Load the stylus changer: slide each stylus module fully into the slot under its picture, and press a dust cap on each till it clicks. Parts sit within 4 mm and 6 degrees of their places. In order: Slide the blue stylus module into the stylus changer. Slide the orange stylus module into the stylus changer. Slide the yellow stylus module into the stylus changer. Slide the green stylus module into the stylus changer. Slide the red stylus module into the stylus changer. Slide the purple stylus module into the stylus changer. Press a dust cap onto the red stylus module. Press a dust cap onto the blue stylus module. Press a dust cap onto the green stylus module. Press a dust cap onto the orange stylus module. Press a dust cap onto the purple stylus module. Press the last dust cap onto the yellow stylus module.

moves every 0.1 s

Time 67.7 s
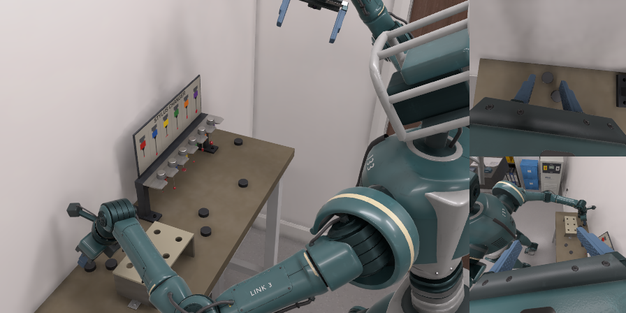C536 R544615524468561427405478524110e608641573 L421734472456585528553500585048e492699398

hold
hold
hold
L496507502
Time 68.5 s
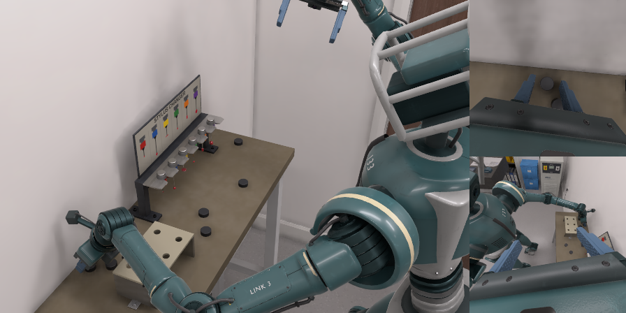C536 R544615524468561427405478524110e608641573 L418741475454584529553499585048e492702402

L497512501
L498507501
hold
hold
L501499500500500500460
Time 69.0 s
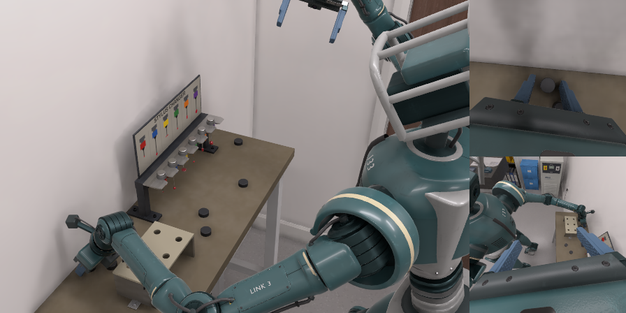C536 R544615524468561427405478524110e608641573 L417744475454584529553499585048e492703403

L500500500500500500460
L500500500500500500460
L500500500500500500462
hold
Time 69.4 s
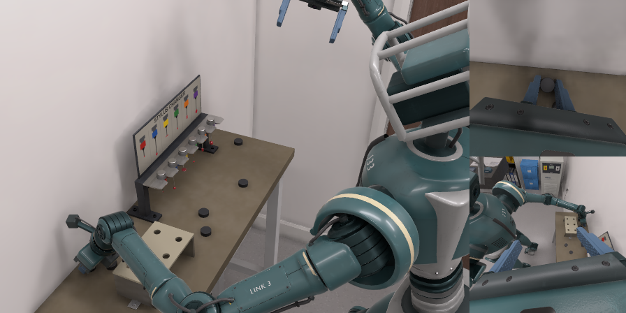C536 R544615524468561427405478524110e608641573 L417744475454584529553499585029e492703403

hold
L500498500
L500488500500502500500
L502475503500503500500
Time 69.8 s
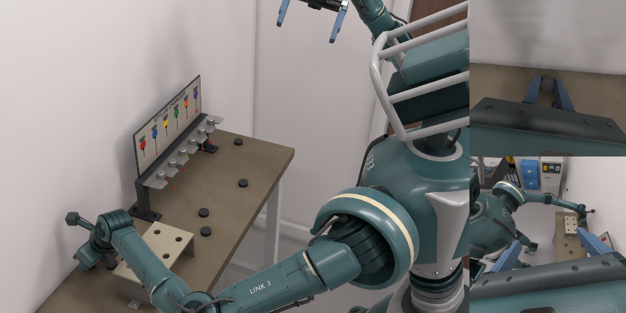C536 R544615524468561427405478524110e608641573 L417741475454584530554500584029e492702403

L510466512500506500500
L519464521500508500500
L526466528500509500500
L530470532500510500500
